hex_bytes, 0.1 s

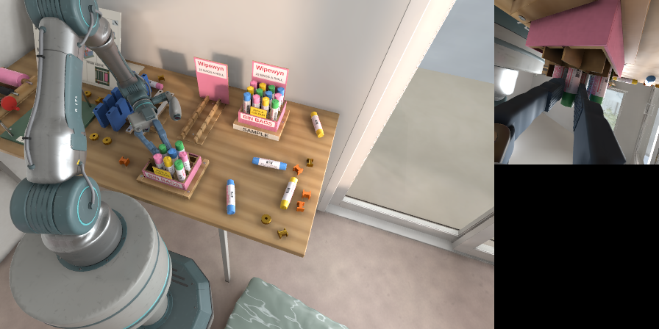R -237 724 591, 52 30 -80, 84 -2 54, 21. Base. Camera 827, 2 80 59, 100 -2 0

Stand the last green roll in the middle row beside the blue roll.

80D80080B800809801CA4800800800
